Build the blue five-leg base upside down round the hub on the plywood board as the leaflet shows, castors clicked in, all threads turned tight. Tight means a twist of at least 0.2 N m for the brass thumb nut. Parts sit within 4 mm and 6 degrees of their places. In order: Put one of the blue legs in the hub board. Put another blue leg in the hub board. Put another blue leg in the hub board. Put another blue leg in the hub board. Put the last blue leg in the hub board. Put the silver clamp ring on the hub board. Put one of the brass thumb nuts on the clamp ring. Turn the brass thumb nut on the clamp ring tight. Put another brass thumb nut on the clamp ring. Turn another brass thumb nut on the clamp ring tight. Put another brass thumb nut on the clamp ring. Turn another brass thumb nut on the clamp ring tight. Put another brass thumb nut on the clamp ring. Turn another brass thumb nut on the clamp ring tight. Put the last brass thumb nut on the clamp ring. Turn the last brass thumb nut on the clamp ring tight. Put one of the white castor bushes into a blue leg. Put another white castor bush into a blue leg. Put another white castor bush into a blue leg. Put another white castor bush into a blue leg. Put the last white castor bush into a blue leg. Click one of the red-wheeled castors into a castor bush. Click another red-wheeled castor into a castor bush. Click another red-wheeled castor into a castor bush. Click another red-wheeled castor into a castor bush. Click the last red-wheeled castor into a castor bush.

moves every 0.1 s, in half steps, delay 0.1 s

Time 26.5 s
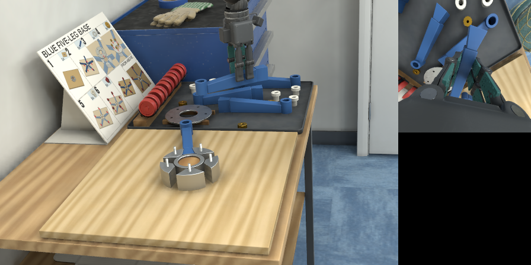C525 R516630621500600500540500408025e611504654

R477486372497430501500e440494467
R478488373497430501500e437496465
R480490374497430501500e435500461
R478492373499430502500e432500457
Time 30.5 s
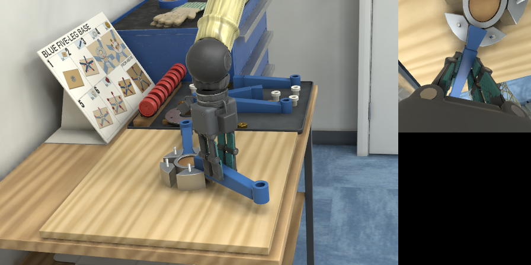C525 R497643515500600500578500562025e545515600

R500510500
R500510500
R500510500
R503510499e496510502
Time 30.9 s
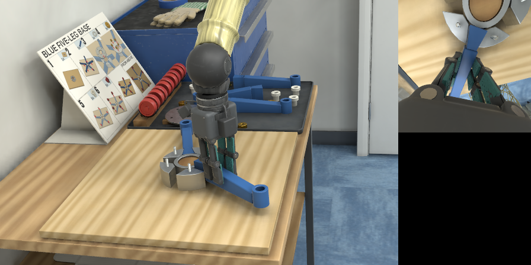C525 R497646516500600500579500562025e544516599

R503510499
R500510500
R500510500
R500510500
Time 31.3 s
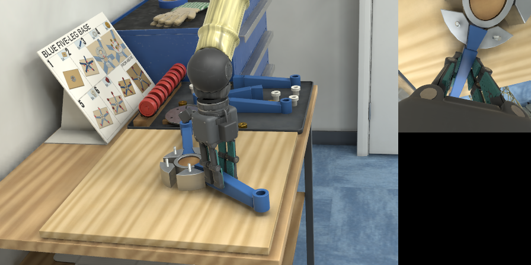C525 R497648516500600500578500562025e543518599

R500510500
R501506498
R501502498
hold
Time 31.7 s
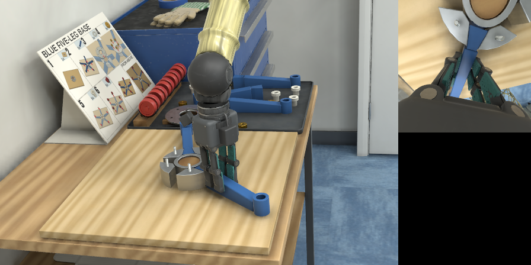C525 R497650515500600500579500562025e542519598

hold
R502500501499500497515
hold
R500500500
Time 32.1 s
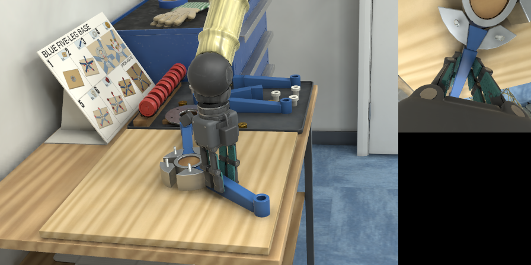C525 R497650516501600500578499562035e542519598

R498500499500500500500
R500488500
R502466501
R504448519e526474530
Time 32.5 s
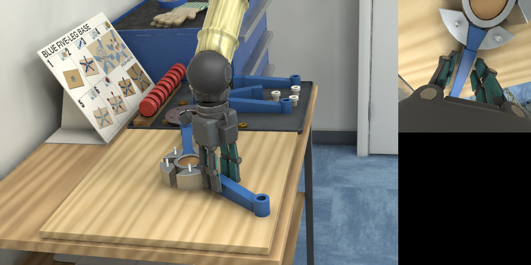C525 R497648516501600500578499562040e543518599

R508440548500498500500e542472557
R513444581500494500500e557474578
R515454607500488500500e568482595
R519468620500482500500e574494604
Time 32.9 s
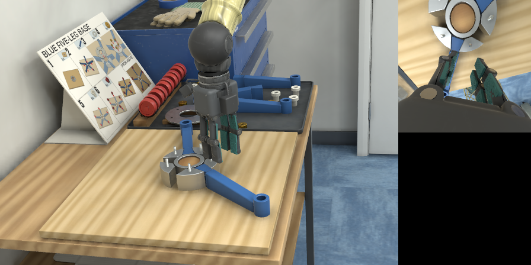C525 R499636528500600500576500564040e551512609

R521478624501478498500e577504603
R522486627501476498500e580512598
R520492629501474498500e584516596
R522496630501476498500e586520589
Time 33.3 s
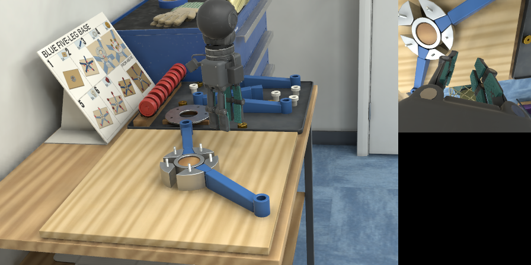C525 R504632556500600500565500576040e569513632

R521498632501476498500e585524582
R520502629501476498500e587530579
R520506629500476500500e587534572
R520510629502476501500e587534564
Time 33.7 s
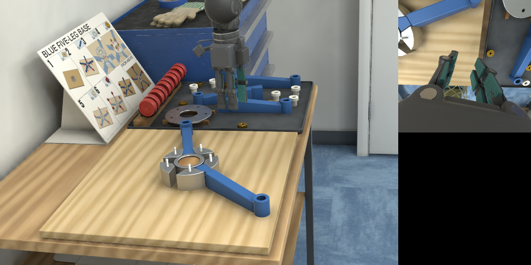C525 R509631584501600499550500587040e588518650

R520512629503476499500e583542559
R522518627503476499500
R520522626503476499500
R519528616503482499500e563540535
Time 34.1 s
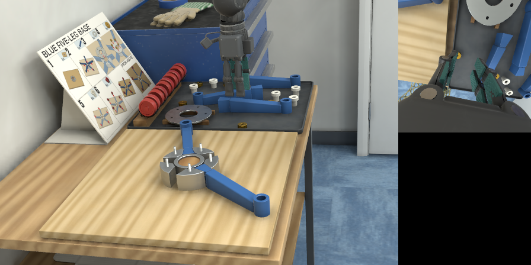C525 R513635611500600499534500594040e607527664

R515534597503490499500e548540528
R510536570501494498500
R505534541
R503524518
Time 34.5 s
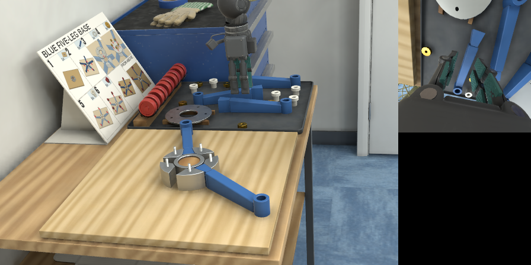C525 R516642630501600499526500597040e618536670

R501510506
hold
hold
R499498497
hold
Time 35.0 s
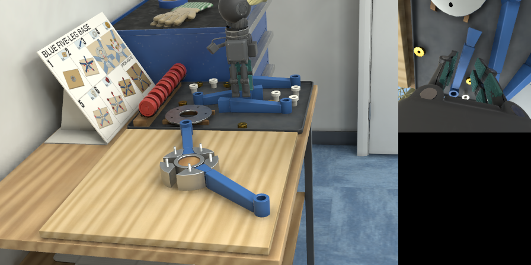C525 R517644632501600500526500597040e618537670

R499498497
hold
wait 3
R499498497
hold
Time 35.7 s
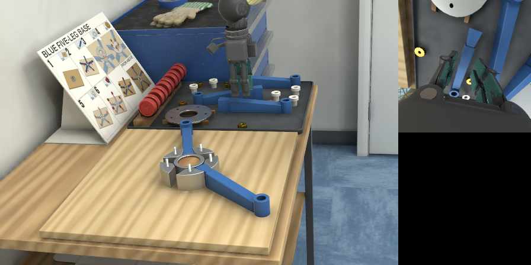C525 R517644631501600500526500597040e618536670

hold
hold
R503508499501502503500
R502518501
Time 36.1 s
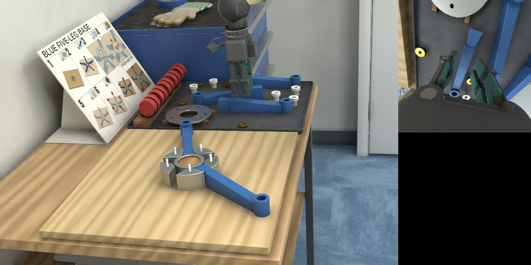C525 R516644631501600500526500596040e618536670

R502532501
R500538500
R503534499
R503522499
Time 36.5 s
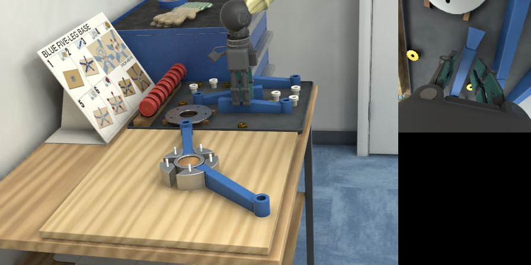C525 R517651632500600500527500596040e616538670

R503510499e501510503
R499502497
hold
hold
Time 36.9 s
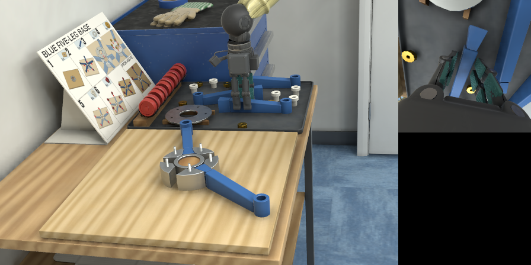C525 R517653632500600500527500596040e616539670

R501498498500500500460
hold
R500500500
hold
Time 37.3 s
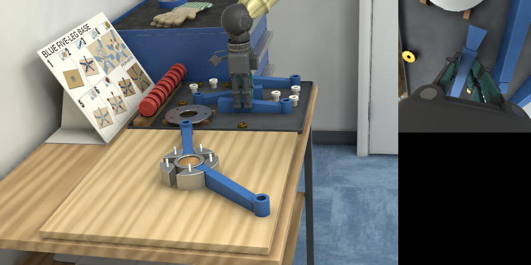C525 R517653631500600500527500596025e616539670

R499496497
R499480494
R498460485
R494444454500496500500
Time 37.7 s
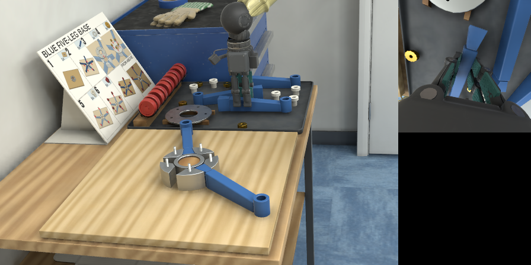C525 R517651631500600500527500596025e616539670

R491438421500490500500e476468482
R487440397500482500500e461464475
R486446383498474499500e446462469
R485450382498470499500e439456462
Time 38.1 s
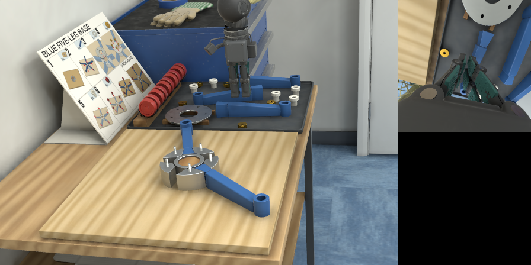C525 R514638613499600500517500598000e612532667

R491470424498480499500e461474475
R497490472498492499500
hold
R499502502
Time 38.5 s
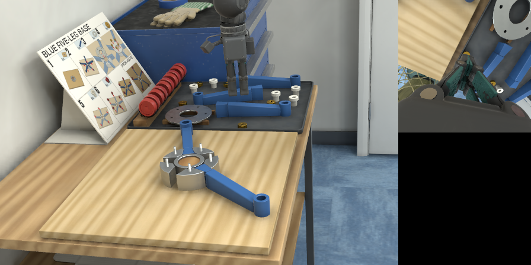C525 R513633600500600500505500600000e603526661

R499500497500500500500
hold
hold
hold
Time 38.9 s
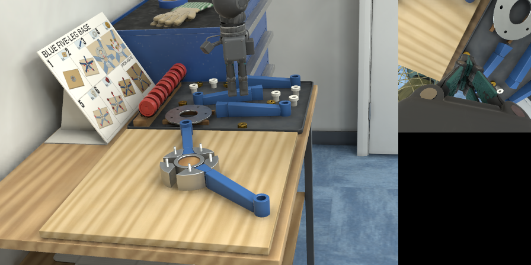C525 R513633600500600500505500600000e603526661

R500488507500500500540
R502476515
R505484534500504500500
R506504554500508500500
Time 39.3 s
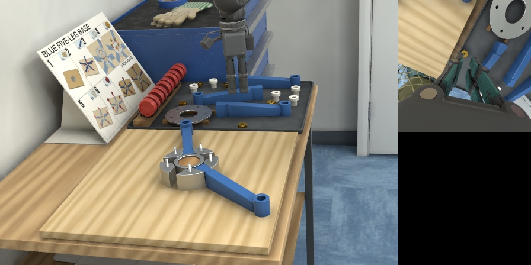C525 R513630603500600500505500600030e605526662

R506530570500514500500e534530524
R507546575500516500500e533534523
R508550569501514498500e526530519
R506542554503512499500e519524514
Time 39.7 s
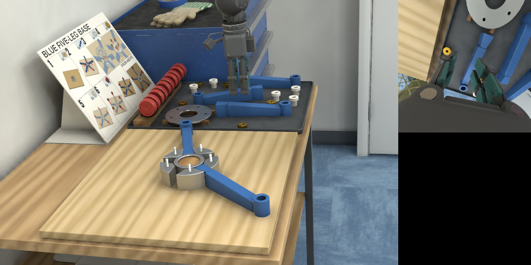C525 R515637618500600499515501599040e612531667

R505532534
R503524518
R502512508500500500500
hold
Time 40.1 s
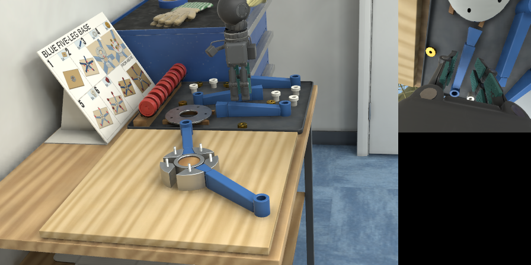C525 R515644625500600500519500598040e614535668

hold
R499498497
hold
hold
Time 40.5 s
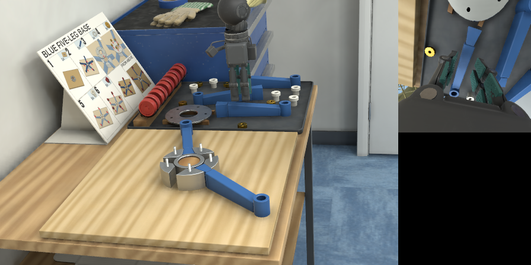C525 R515644625500600500519500598040e615535669

hold
R498508499
R497518498
R497530498
R498538499
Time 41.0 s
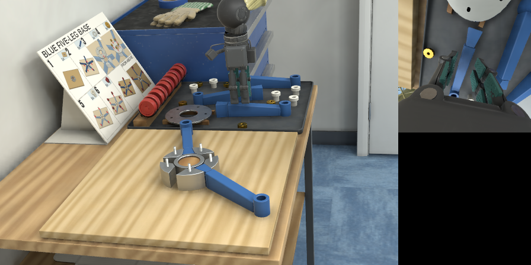C525 R515647625500600500519500598040e613536668

R501534498
R501522498
R503510499
hold
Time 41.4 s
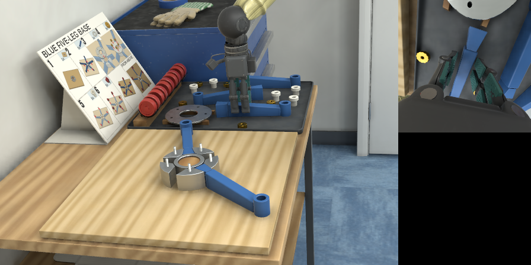C525 R515653625501600500519500598040e610537668

hold
R498500499
R498500499500500500460
hold
R501498498
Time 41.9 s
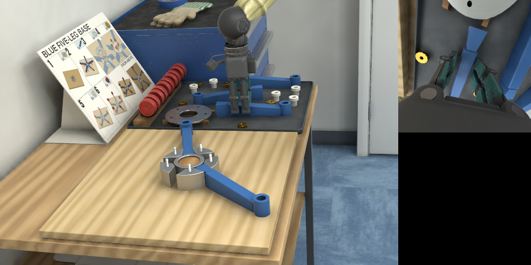C525 R515654625500600500519500598040e610537668

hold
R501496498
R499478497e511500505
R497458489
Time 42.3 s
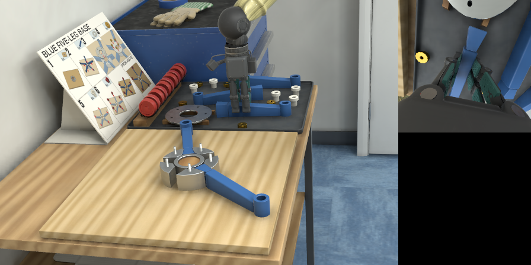C525 R515654625500600500519500598025e610537668

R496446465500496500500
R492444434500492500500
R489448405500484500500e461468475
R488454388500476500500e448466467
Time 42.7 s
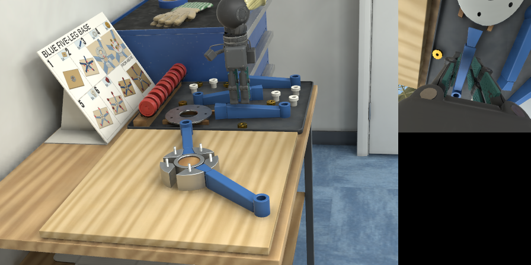C525 R514643618500600500517500599026e610533666

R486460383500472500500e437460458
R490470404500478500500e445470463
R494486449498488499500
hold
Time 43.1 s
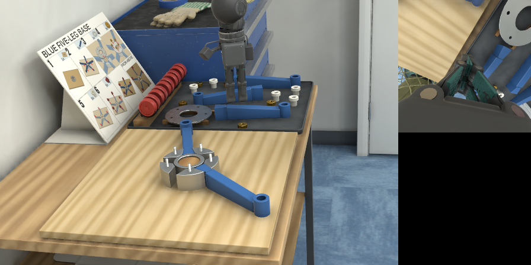C525 R511635595500600501499499600000e598525659

R501502503
R501498506500500500540
R504490517502502501500
R508492540500506500500
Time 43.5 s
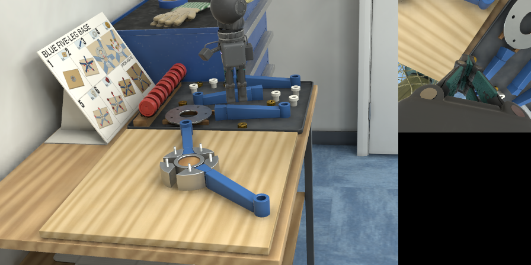C525 R511635594500600500497500600002e597525658

R514510575500512500500
R516530598500518500500e558540539
R516540595500520500500
R515540578500516500500
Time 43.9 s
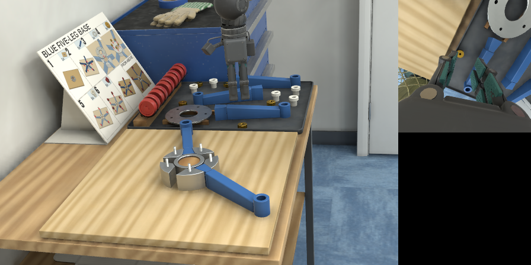C525 R514636608500600500506500600040e607529664

R510532551500508500500
R506522528
R503510514
R502502504
